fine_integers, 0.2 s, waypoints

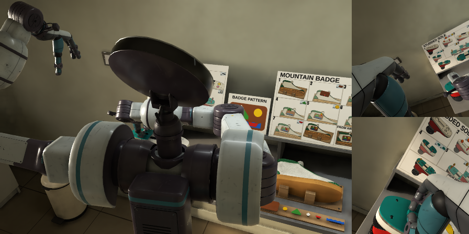R 630 331 218, 5 0 -100, 96 -28 5, 0, tips 24 44 133, 27 69 136, 9 56 79. L 454 521 682, 0 0 -100, -100 0 0, 119, tips 21 14 152, 30 -130 154, 6 -130 154. Base. Camera -634 -244 1216, 79 26 -56, 24 -97 -10
63026,33141,21781,24866,18675,699,0,2367,4416,13252,2719,6916,13561,882,5593,7898,45388,52130,68159,22199,-22213,17,11900,2136,1352,15193,2992,-12958,15360,576,-13009,15449,0,0,0

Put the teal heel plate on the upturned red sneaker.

63025,33141,21281,24868,18676,693,0,2567,5316,12953,2881,5925,13022,884,5603,7900,45391,52121,68181,22198,-22213,13,11900,2136,1352,15193,2992,-12958,15360,576,-13009,15449,-7,-2,1
